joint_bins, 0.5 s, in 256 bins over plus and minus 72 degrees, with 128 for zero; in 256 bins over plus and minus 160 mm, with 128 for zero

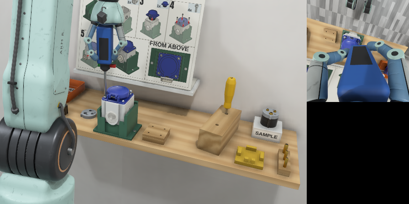R joints -9 0 99 -2 78 -66, 370 52 259, -12 -2 -99, 25 97 -5, 41, tips 0 -25 145, 36 9 146, -14 19 143. Torso joints 205. Base. Camera -474 -350 591, 85 26 -46, 32 -95 6

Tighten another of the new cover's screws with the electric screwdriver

128 128 128 128 128 128 48 128 128 128 128 128 128 128 128 128 128 128 128 128
